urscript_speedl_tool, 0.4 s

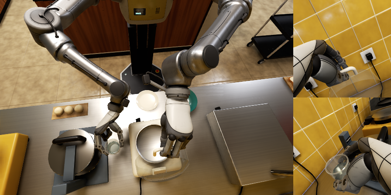R -110 583 57, 34 54 -77, -91 -3 -42, 42, tips 14 20 134, 25 78 135, 7 79 135, -11 47 60. L 68 417 42, -15 85 -51, -13 49 86, 5, tips 17 -43 134, 26 -65 135, 7 -62 135, -11 -44 66. Camera 778, 3 90 44, 100 -4 0

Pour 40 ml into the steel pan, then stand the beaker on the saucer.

speedl(in_tool([0.018, -0.136, 0.030, 0.04, -0.20, -0.62]), a=5) # right
rq_move(187) # right
set_thumb([0.000, 0.000, 0.000]) # right
set_index([0.000, 0.000, 0.000]) # right
set_middle([0.000, 0.000, 0.000]) # right
set_ring([0.000, 0.000, 0.000]) # right
speedl(in_tool([-0.001, 0.000, 0.000, 0.00, 0.00, 0.00]), a=5) # left
rq_move(255) # left
set_thumb([0.000, 0.000, 0.000]) # left
set_index([0.000, 0.000, 0.000]) # left
set_middle([0.000, 0.000, 0.000]) # left
set_ring([0.000, 0.000, 0.000]) # left
